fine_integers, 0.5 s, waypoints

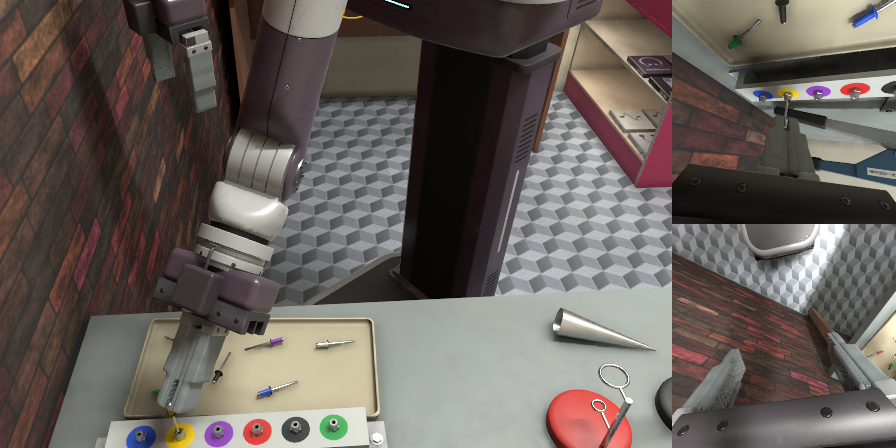R 413 -38 196, 0 0 -100, 0 100 0, 94. L 611 283 83, 69 31 -66, -41 91 0, 4. Camera 698 606 542, -49 -59 -65, -77 64 0
41267,-3798,19631,-12,-31397,23,9400,61091,28268,8338,-4785,22500,2176,369

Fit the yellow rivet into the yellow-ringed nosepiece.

41243,-3784,19643,-12,-31407,15,9400,61097,28231,7949,-4782,22496,2170,374
